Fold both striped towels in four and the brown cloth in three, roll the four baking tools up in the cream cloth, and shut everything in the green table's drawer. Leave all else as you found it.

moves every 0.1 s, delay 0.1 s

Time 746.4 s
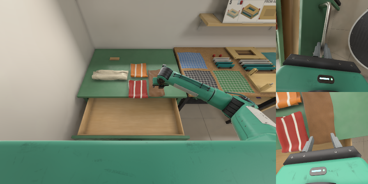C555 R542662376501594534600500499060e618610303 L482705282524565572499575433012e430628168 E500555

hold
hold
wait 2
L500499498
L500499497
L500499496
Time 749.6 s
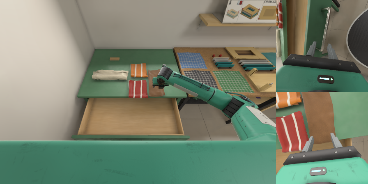C555 R542662376501594534600500499060e618610303 L479694276525565571500574432040e425621163 E500555

L489463512503500500500
L487472521501499501500
L485482529499497502500
L485490535497497503500
L486493537497497503500
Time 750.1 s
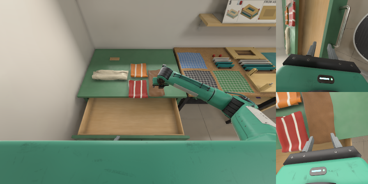C555 R542662376501594534600500499060e618610303 L472680287522565573500574433040e416621166 E500555

L486494537497497503500e496528534
L487494536497497502500
L488493534497494500500
L488493532496491497500
L489492529496489494500
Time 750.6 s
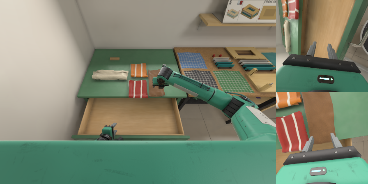C555 R542662376501594534600500499060e618610303 L466677306515570570504570429040e414635183 E500555

L489491526496487492500
L490491524496486491500
L491491522497486491500
L490491521497485491500e528514517
L491491521496485491500e529513519
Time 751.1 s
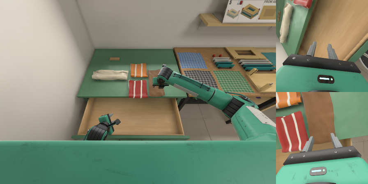C555 R542662376501594534600500499060e618610303 L460672320509573568532562429040e422644194 E500555

L492491520496486491500e527512521
L491491519497486491500
L491492518497485491500
L492492517496486491500
L493491517496486491500
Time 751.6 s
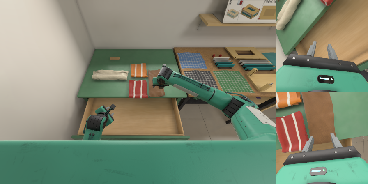C555 R542663376501594534600500499060e618610303 L455668331504577564562548438040e439651207 E500555

L492492517496486491500
L492492517496486491500
L493493516497486492500
L493493516497485492500
L494493516496485491500
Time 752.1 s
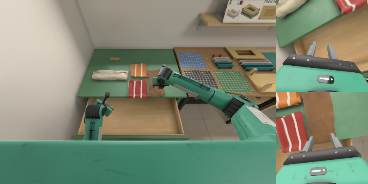C555 R542663376501594534600500499060e618610303 L452664339501580560581534453040e449654218 E500555

L494493518496486490500
L494495518496486491500e512502531
L494495518496485491500e503502531
L494495519497485492500e503500530
L494496519498485493500e502500528
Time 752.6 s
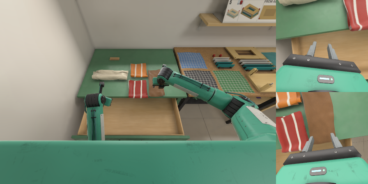C555 R542662376501594534600500499060e618610303 L448661350500584554596514478040e458654236 E500555

L495497519498485493500e497500527
L494496519499485493500e493500526
L494496520499484493500e494498526
L495496520499484494500e501497526
L495496520499484494500e501496527
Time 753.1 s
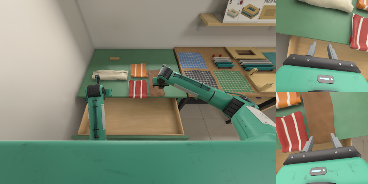C555 R542662376501594534600500499060e618610303 L446660361496586551600501506040e456654250 E500555

L495497520499484493500e498496526
L495497520499484493500e500495527
L495497519499484494500e500494526
L496497519499484494500e497494526
L496497520499485493500e499492526
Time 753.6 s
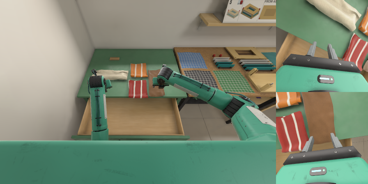C555 R542662376500594534600500499060e618610302 L444659371492588547594491533040e456652260 E500555

L496497520499485493500e498492526
L496497519498484493500e496492526
L496498519498484494500e500491525
L496498519499484494500e507489524
L497498519499484493500
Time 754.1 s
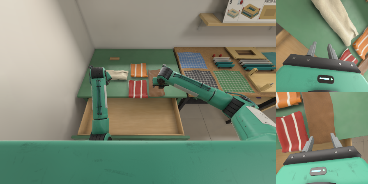C555 R542662376501594534600500499060e618610302 L442658383490591541577480561040e457647275 E500555

L498498518499484493500
L498498518499484494500
L498499518500484495500e501489520
L498499517501484496500e493491518
L497500516501483496500e496490518
